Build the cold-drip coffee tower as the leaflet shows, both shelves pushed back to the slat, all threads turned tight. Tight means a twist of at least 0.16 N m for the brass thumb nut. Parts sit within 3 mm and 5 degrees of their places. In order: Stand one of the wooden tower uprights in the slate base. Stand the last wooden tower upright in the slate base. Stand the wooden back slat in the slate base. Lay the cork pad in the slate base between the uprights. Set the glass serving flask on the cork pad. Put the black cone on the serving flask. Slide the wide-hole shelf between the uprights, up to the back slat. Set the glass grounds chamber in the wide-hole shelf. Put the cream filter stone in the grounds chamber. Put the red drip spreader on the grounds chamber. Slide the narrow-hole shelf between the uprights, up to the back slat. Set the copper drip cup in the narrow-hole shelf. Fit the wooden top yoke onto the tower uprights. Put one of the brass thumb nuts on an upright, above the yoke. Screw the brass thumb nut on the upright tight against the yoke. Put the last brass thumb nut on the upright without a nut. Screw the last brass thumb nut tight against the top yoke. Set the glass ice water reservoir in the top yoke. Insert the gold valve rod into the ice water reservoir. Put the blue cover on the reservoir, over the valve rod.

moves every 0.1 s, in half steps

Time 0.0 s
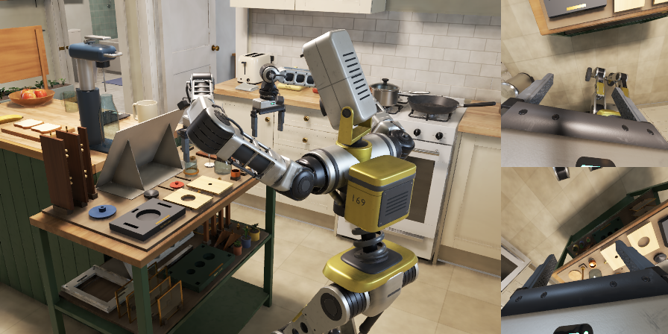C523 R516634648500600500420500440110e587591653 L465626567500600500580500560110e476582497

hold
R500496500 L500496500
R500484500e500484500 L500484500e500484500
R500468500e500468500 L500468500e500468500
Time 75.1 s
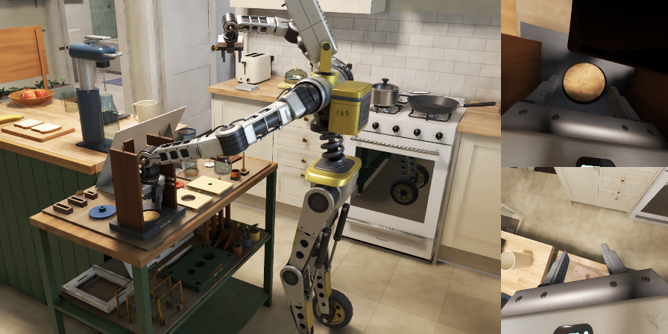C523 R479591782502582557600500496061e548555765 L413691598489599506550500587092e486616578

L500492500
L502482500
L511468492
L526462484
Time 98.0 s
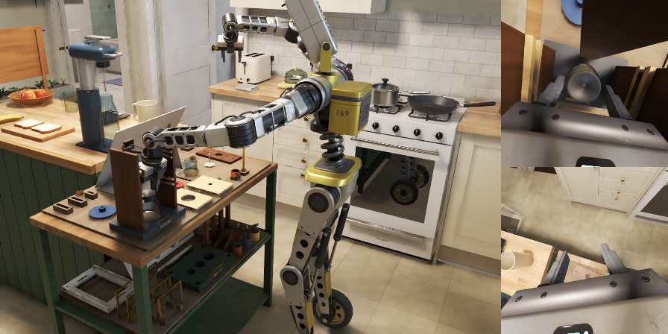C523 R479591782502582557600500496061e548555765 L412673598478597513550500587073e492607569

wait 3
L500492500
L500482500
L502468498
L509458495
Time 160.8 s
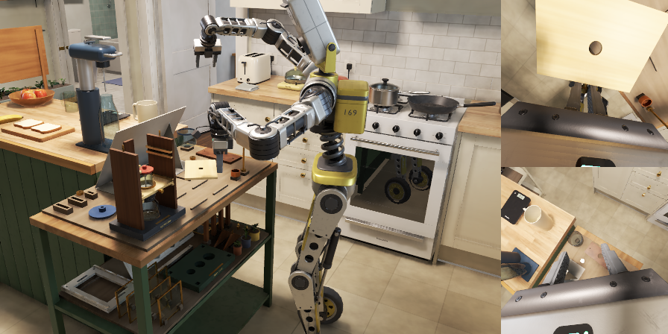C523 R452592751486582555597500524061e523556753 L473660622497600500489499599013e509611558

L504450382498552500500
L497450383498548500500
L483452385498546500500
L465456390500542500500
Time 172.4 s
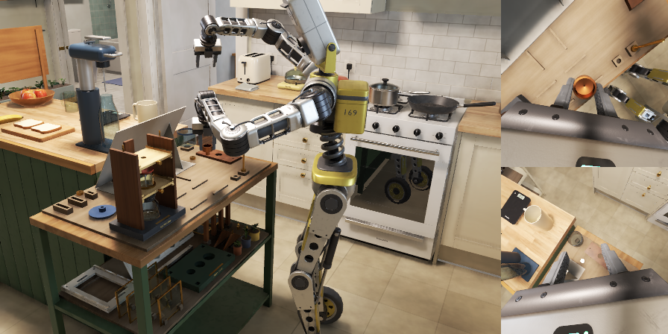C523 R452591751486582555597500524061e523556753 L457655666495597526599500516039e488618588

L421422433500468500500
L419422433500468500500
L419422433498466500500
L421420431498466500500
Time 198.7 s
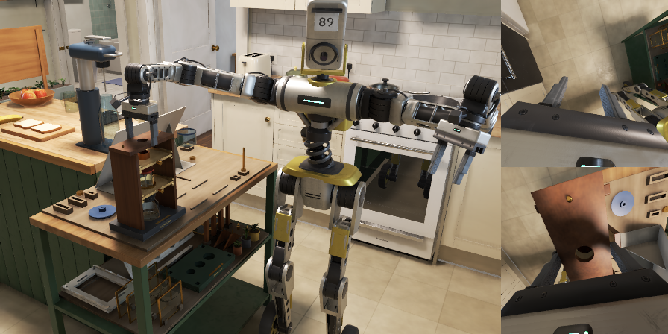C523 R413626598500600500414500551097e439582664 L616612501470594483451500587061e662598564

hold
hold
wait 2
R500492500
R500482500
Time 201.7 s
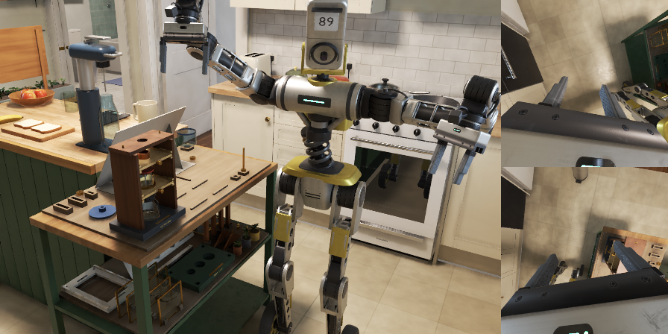C523 R453563564496594466401500511104e459554641 L616612501470594483451500587061e662598564

B513500499
B521500499
B528500498
B535500498
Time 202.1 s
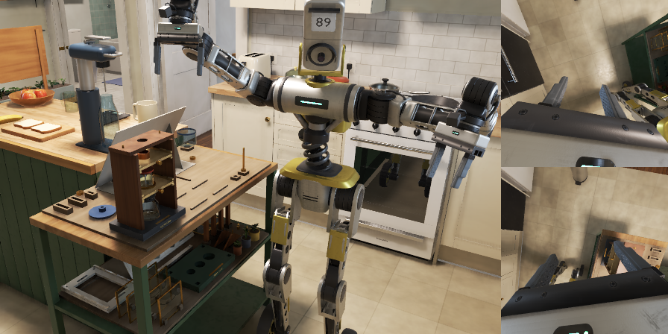C523 R450563559496594466401500511104e455554634 L612612496470594483451500587061e658598557

B541500498
B546500497
B551500497
B556500497
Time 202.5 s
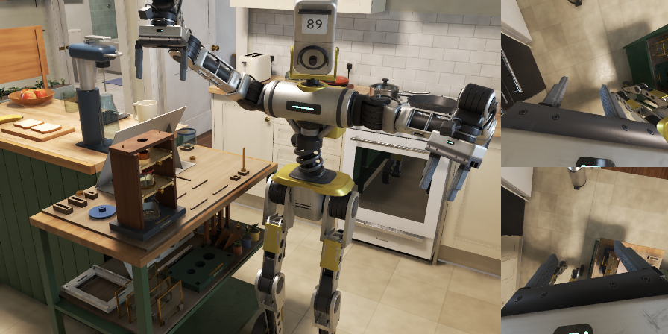C523 R440563542496594466401500512104e446554618 L601612477470594484452500588061e648598539

B561500497
B565499496
B568499496
B571500496
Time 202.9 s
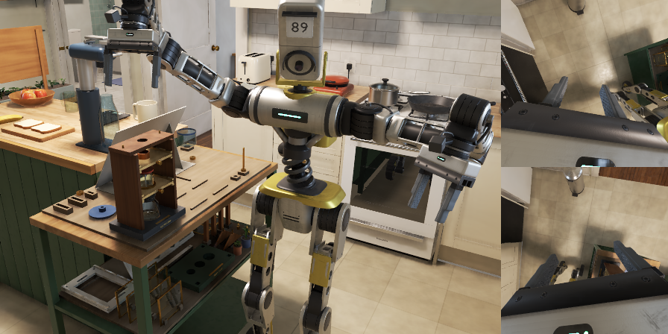C523 R427563522495594466401500513104e433554595 L589612456470594484452500588061e634598514

B573500496
B574500496
B574500496
B573500495
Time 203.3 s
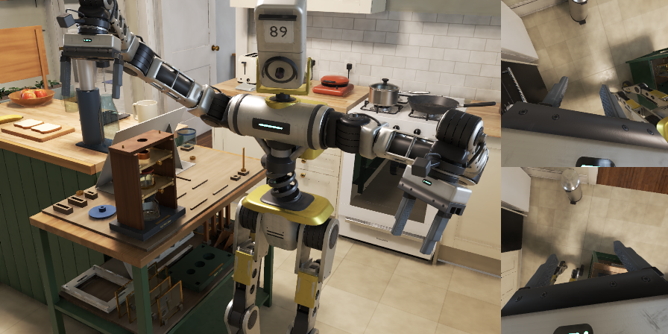C523 R411563496495594466401500514104e417554569 L571612428470594484453500589061e618598486

B572499495
B571499496
B569500497
B566500496
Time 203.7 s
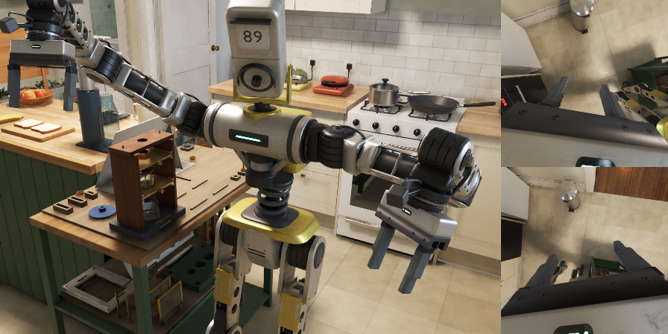C523 R394563471495594466401500515104e402554544 L554612401470594485455500589061e601598458

B562500496
B558500497
B554500497
B548500497
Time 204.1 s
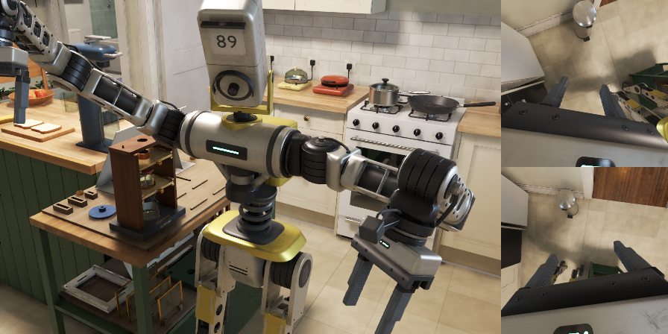C523 R379563447494594466401500516104e389554523 L538612375469594485456500590061e588598436

B542500497
B536500498
B530500499
B523500499
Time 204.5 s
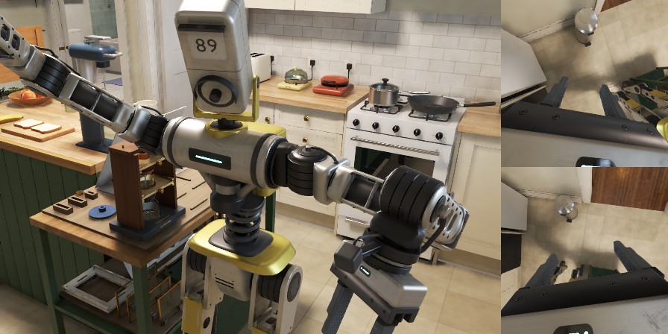C523 R370563434494594467401500517104e381554510 L528612361469594485456500590061e579598421

B516500499
B509500499
hold
hold
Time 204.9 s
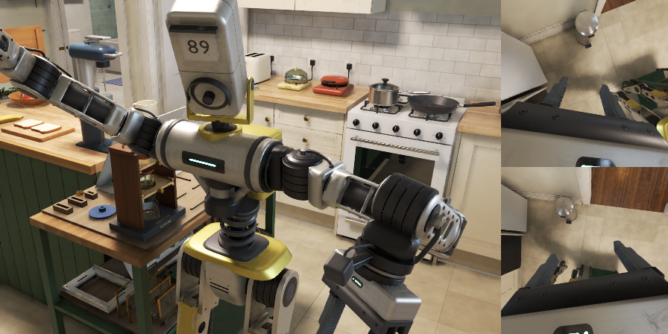C523 R368563431494594467401500517104e378554507 L525612357469594485456500590061e576598417

hold
hold
hold
hold
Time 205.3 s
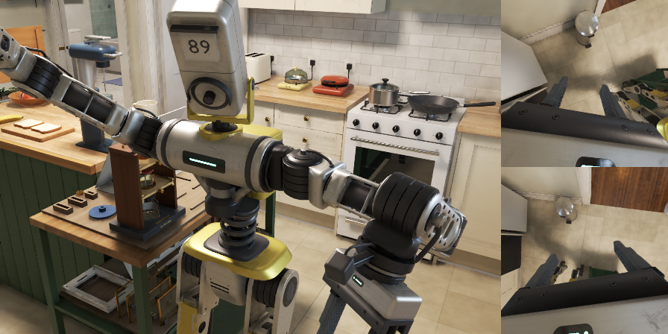C523 R368563431494594466401500517104e378554507 L526612358469594485456500590061e576598418

R500500500
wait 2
R500500500 B500500499
B500500497
B500500493
B500500488
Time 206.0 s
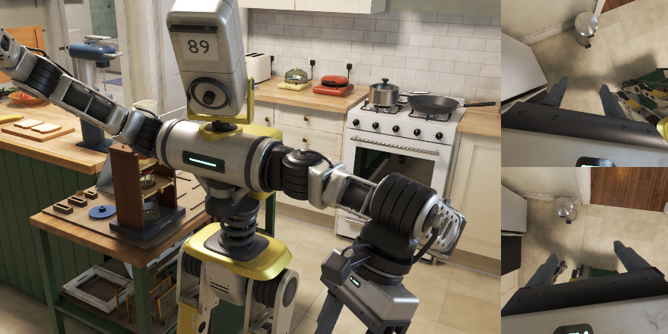C523 R367563432494594467402500518104e378554508 L524612357469594486457500590061e575598417

B500500483
B500500478
L498500500 B500500474
R498500502 B500500471
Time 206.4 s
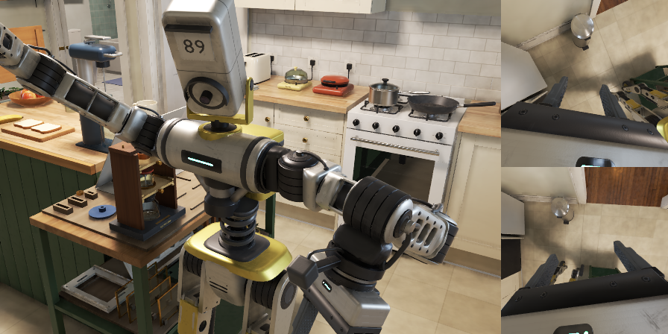C523 R362563440491594467403500524104e378554515 L514612355468594488463500593061e569598411

B500500467
B500500462
B500500458
B500500454
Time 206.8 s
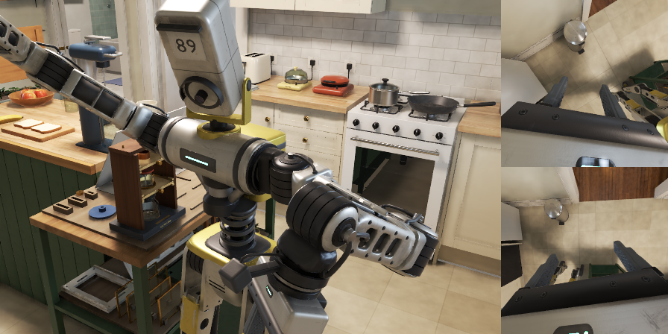C523 R355563454488594468406500534104e379554527 L497612353467594491473500596061e557598403

L498500500 B500500451
B500500447
B500500443
B500500440
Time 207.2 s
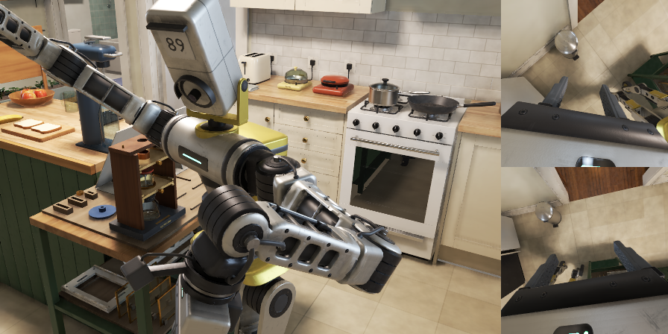C523 R348563472484594470412500547104e382554543 L475612353466594496486500599061e539598393

B500500437
R500500502 B500500434
B500500431
B500500428
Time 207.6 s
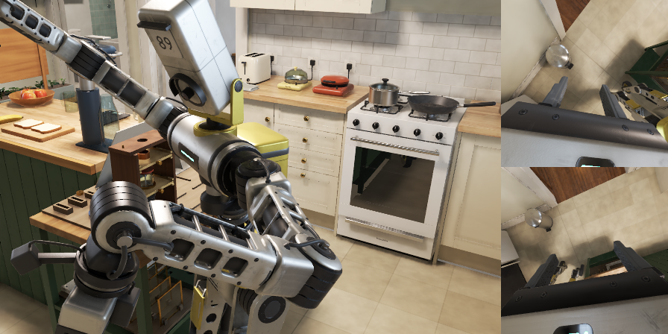C523 R342563503478594474424500565104e390555563 L441612360466594503508500600061e515598385

B500500425
L498500500 B500500423
B500500421
B500500419
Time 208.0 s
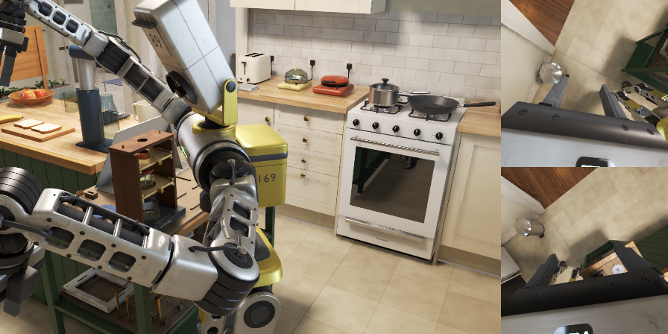C523 R343563536472594480440500580104e403555584 L407612374468594511530500595061e485598382

B500500418
B500500416
B500500414
B500500413
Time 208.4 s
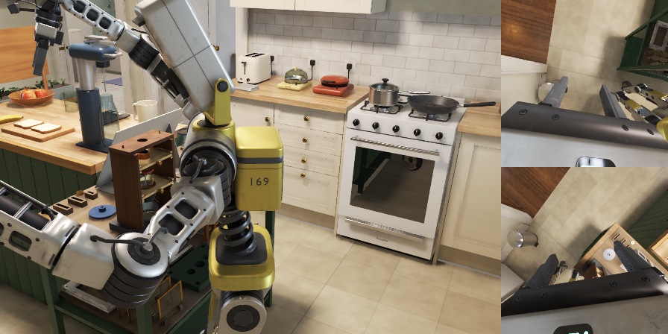C523 R353563571468594487462500592104e423555603 L375612398471594518553500585061e452598387

R500500502 B500500412
B500500411
B500500411
B500500411
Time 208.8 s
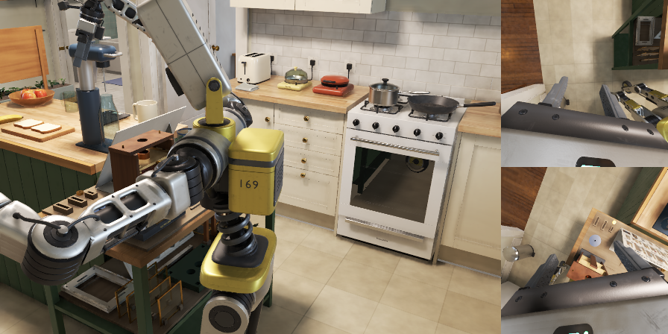C523 R373563604466594496487500599104e449555616 L348612432477594525573500568061e420598401

B500500411
B500500411
B500500411
B500500411
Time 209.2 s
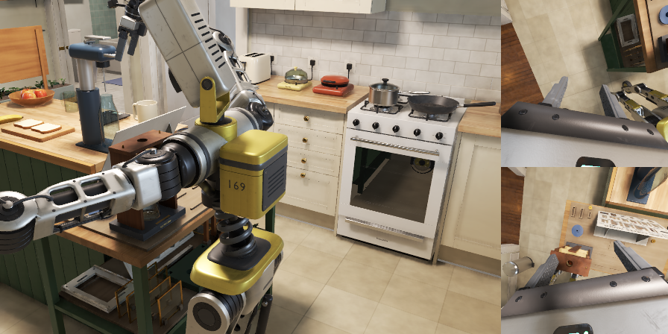C523 R401563631466594505514500599104e477555623 L332612471485594530589500546061e393598422

B500500412
B500500414
B500500415
B500500416
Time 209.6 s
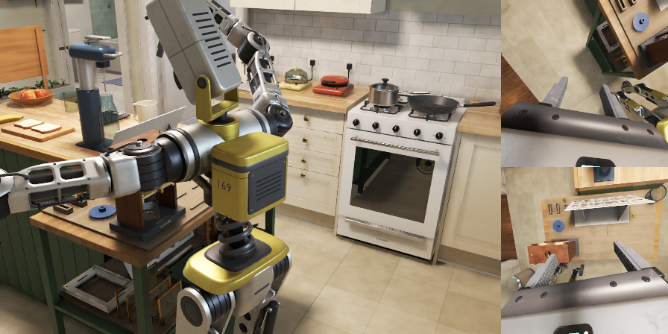C523 R429563647468594512536500593104e505555621 L326612507492594533597500525061e373598449

B500500418
B500500420
B500500422
B500500424
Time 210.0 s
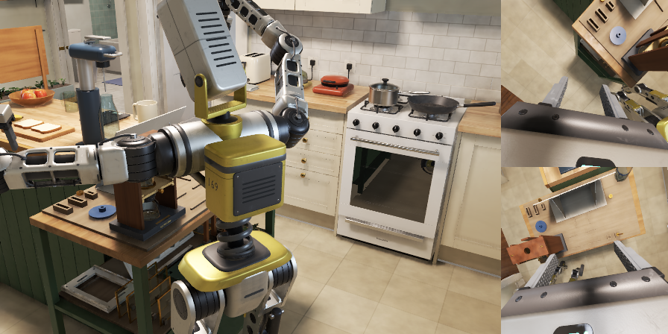C523 R467563658473594521559500580104e530555614 L330612550501594534600500498061e361598478

B500500426
B500500429
B500500432
R498500498 B500500435
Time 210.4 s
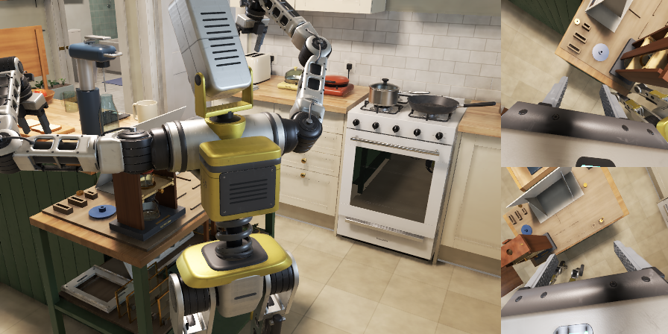C523 R494563659477594525573500568104e550555603 L340612579507594533598500480061e356598506

L500500498 B500500438
B500500441
B500500444
B500500448
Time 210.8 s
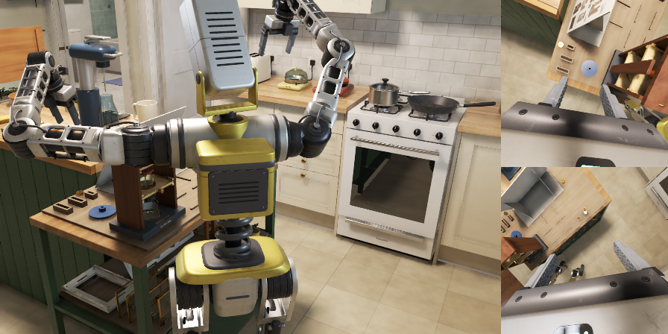C523 R520563655482594529585500553104e565555590 L354612604513594531593500462061e356598529

B500500452
B500500456
L498500498 B500500459
B500500463
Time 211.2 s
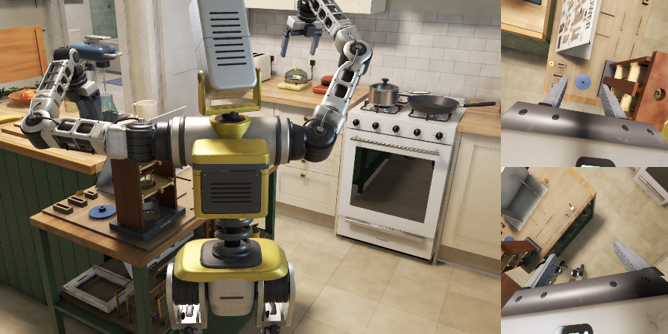C523 R540563649486594531591500541104e575555579 L368612622517594529586500450061e360598546

R498500502 B500500468
B500500472
B500500476
B500500480
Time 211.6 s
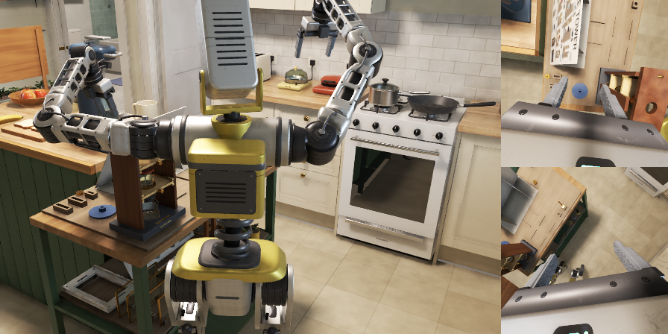C523 R553563643489594532595500532104e579554571 L379612633520594527581500441061e363598557

B500500485
R498500500 L498500498 B500500490
B500500494
hold
